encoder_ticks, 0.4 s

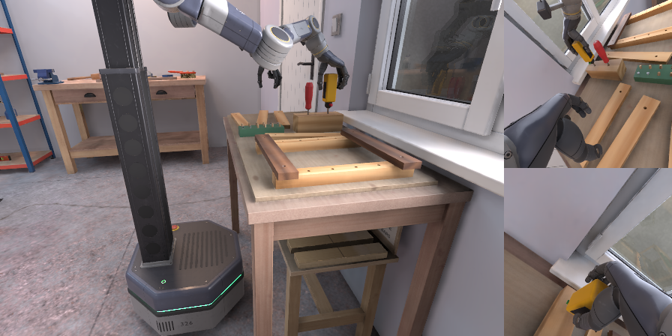R joints 0 63 -58 60 23 -73 50, 645 31 950, 2 4 -100, 100 2 2, 62, tips 15 7 125, 21 83 125, 4 84 125, -13 82 121, -27 83 109. L joints 76 99 -117 108 99 -25 -11, 441 276 938, 0 0 -100, -82 57 0, 60, tips 15 -9 125, 23 -84 126, 6 -84 125, -10 -40 66, -22 -39 59. Torso joints 612. Base. Camera 167 -1022 1065, 13 91 -39, 99 -15 -2
2045,2766,1388,2732,2312,1214,2613,62,15,7,125,21,83,125,4,84,125,-13,82,121,-27,83,109,2910,3180,716,3277,3169,1766,1922,60,15,-9,125,23,-84,126,6,-84,125,-10,-40,66,-22,-39,59,612,0,0,2048

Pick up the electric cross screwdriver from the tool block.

2045,2750,1384,2725,2300,1233,2618,48,15,13,125,21,75,125,4,76,125,-13,74,121,-27,75,109,2909,3180,715,3277,3169,1766,1922,61,15,-9,125,23,-85,126,6,-85,125,-10,-40,66,-22,-39,59,612,0,0,2048
